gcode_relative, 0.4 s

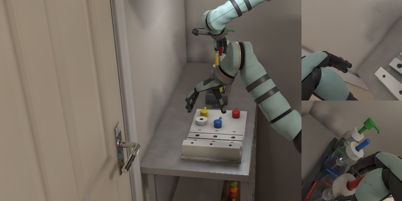R 594 -233 152, 0 0 -100, -8 -100 0, 35, tips 13 14 105, 20 62 105, 5 63 106. L 490 293 190, 0 1 -100, -100 -9 0, 81, tips 13 10 103, 18 -89 104, 3 -89 105. Base. Camera 121 1466 828, 38 -81 -44, -92 -39 -7

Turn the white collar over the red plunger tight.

T1 G91 G1 X0.0 Y-0.2 Z0.5 A0.0 B0.1 C2.9 S37.5
T1 M100 (thumb) -1.3 -14.9 2.2
T1 M100 (index) 1.1 6.8 0.9
T1 M100 (middle) -0.3 9.8 2.2
